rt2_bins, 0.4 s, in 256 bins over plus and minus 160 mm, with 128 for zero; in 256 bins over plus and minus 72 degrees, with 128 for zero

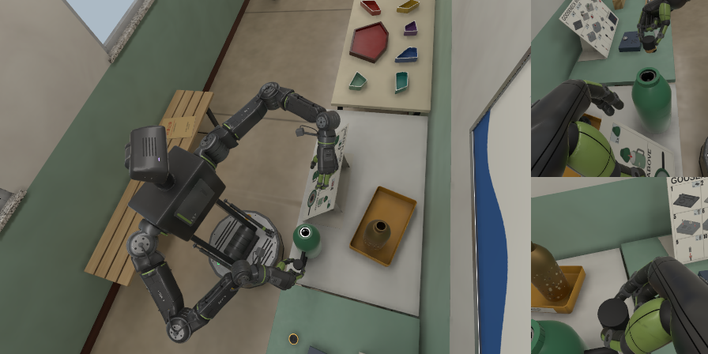R 521 11 269, 12 68 -73, 99 -17 0, 20, tips 15 21 124, 15 68 125, 7 45 63, -10 43 56, -22 42 51. L 436 328 364, -24 -24 -94, -69 72 -1, 76, tips 16 -1 124, 24 -92 125, 6 -93 125, -10 -40 66, -21 -39 60. Base. Camera 701 -77 1327, -40 28 -87, 83 52 -21

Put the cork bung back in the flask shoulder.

0 109 158 161 128 129 136 241 128 128 128 128 128 128 128 128 128 128 128 128 128 128 128 128 128 128 128 128 128 52 128 128 128 128 128 128 128 128 128 128 128 128 128 128 128 128 128 128
